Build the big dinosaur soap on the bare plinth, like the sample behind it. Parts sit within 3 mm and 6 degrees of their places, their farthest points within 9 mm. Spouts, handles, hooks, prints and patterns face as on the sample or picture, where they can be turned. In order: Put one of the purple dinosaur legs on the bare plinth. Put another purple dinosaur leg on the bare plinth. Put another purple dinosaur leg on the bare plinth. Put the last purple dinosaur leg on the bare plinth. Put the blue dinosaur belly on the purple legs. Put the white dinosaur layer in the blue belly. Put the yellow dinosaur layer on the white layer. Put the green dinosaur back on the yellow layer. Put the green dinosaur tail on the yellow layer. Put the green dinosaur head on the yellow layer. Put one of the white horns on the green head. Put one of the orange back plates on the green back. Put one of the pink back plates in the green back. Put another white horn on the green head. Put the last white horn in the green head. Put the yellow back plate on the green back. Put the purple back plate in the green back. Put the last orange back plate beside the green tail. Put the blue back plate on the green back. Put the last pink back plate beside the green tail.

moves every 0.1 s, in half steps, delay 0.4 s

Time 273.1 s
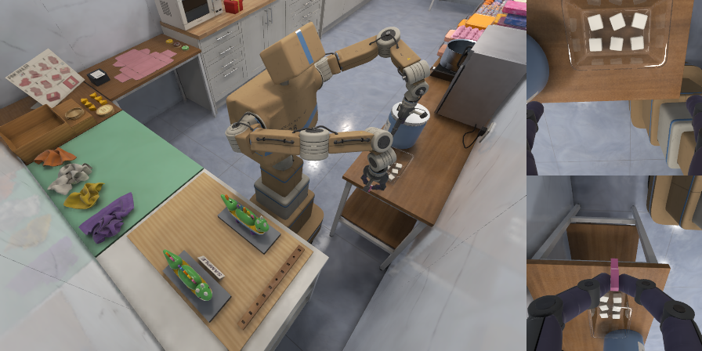C552 R598719401517597520424500565001t500491646i500509646e530644393 L648718482500600500436500423126t500575646i500426647e625634529

B489514437
B487515428
B486516424
B487516425
B487516427
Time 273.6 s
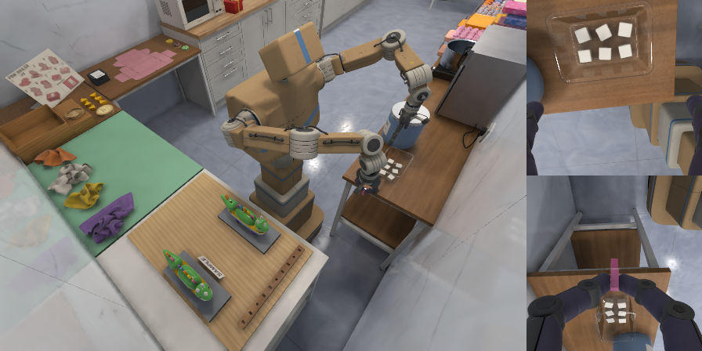C552 R589719396519597518432500573001t500491646i500509646e521644395 L648718471500600500428500431126t500575646i500426647e629634521

B488514434
B490512445
B492510457
B494507470
B498503486
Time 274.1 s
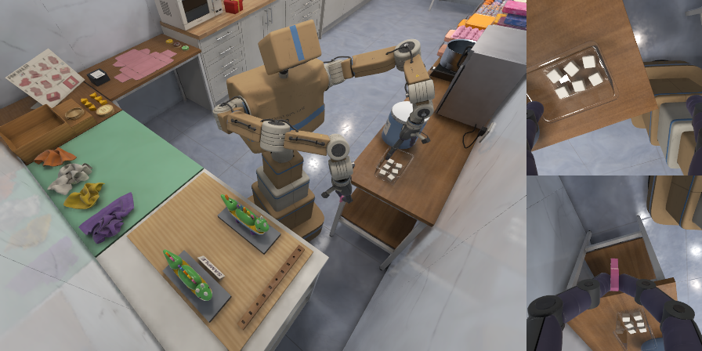C552 R562719388523597512456500590001t500491646i500509646e494644408 L640718443500600500411500455126t500575646i500426647e636634493

B500501491
B502502483
B504505468
B506508454
B507510443
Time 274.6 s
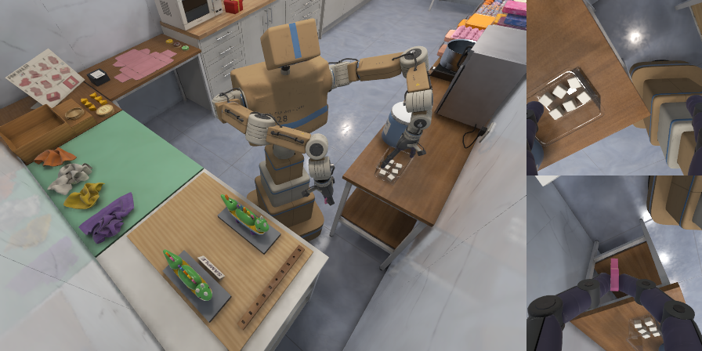C552 R551719388524597509466500594001t500491646i500509646e488645413 L634718433500600500406500465126t500575646i500426647e637634485

B508511433
B509512428
B510513423
B509512426
B509511429
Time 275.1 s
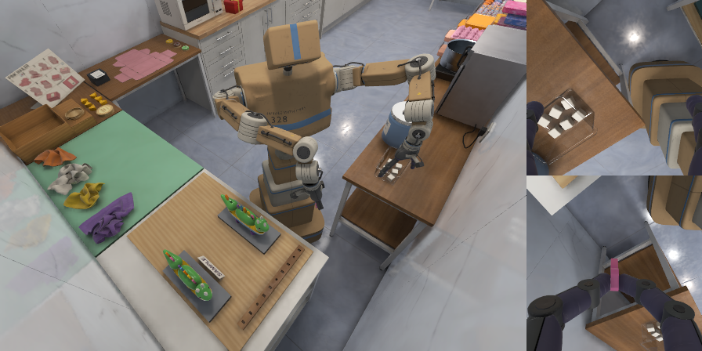C552 R539719382525597506479500598001t500491646i500509646e480645416 L628718416500600500403500478126t500575646i500426647e637634468

B508510437
B506509446
B505507459
B503504475
B501502488
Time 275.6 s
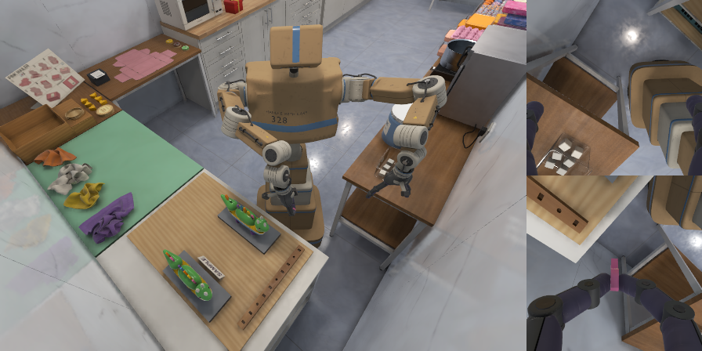C552 R514719377526597499505500600001t500491646i500509646e466644425 L609718386500600500400500504126t500575646i500426647e631634434

B500501490
B501501480
B501501465
B501501452
B501502440
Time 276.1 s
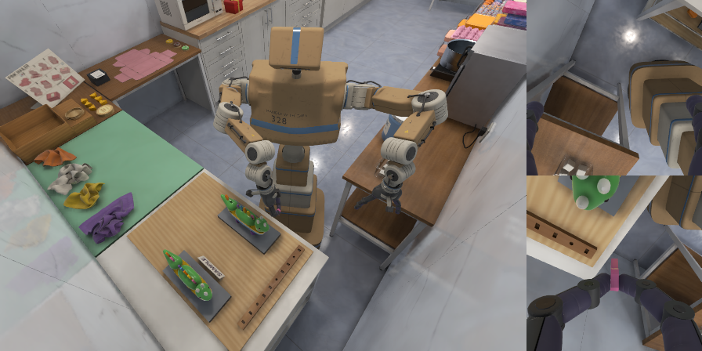C552 R501719376526597496518500598001t500491646i500509646e460644431 L596718373500600500401500517126t500575646i500426647e625634418

B501503432
B501503426
B501502424
B502502427
B502502432
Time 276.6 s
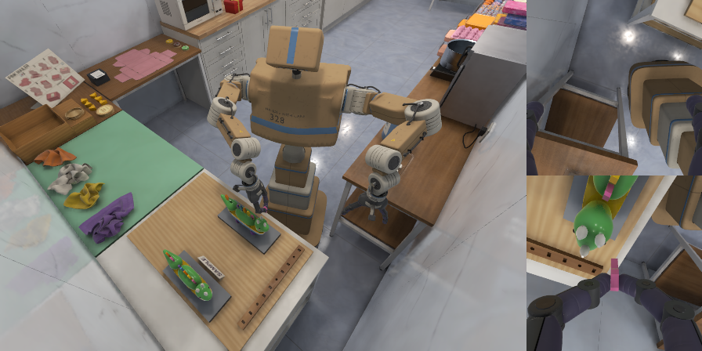C552 R485719380525597492532500595001t500491646i500509646e452644440 L579718364500600500405500531126t500575646i500426647e614634404

B501502441
B500502450
B500501464
B501500479
hold
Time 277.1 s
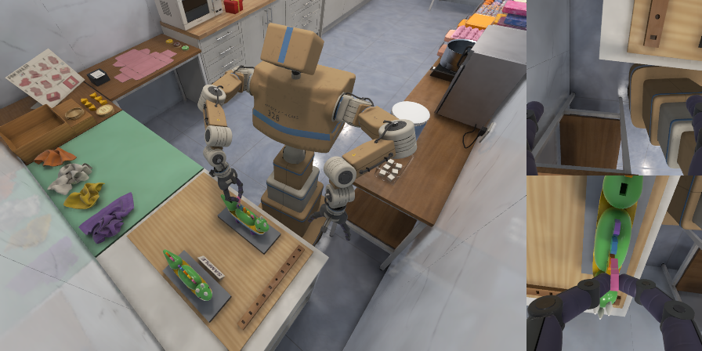C552 R458719394522597486555500583001t500491646i500509646e441644460 L544718354500600500416500554126t500575646i500426647e588634383

hold
hold
hold
hold
hold
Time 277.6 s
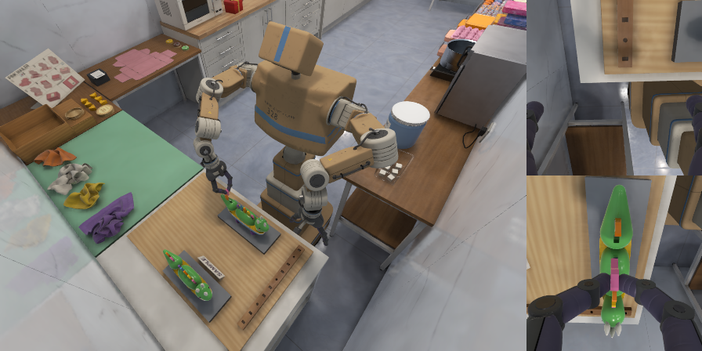C552 R447719402520597483565500576001t500491646i500509646e438644470 L528718352500600500423500564126t500575646i500426647e575634377

hold
hold
R514504519
R525510534501500498500
R533514546
R535514547501500498500
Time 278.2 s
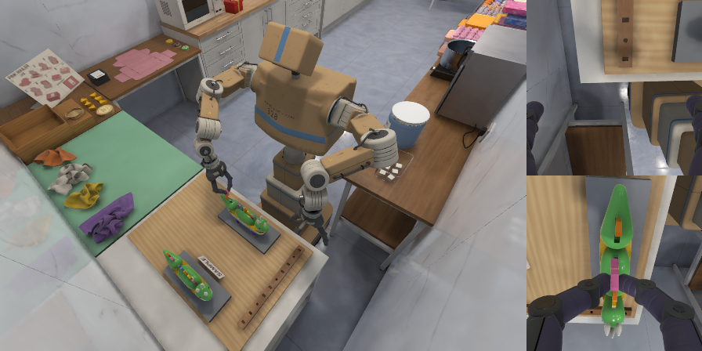C552 R447719402520597484565500576001t500491646i500509646e438644470 L528718352500600500423500564126t500575646i500426647e575634377

R530508536
R521504524
R510500513
hold
hold
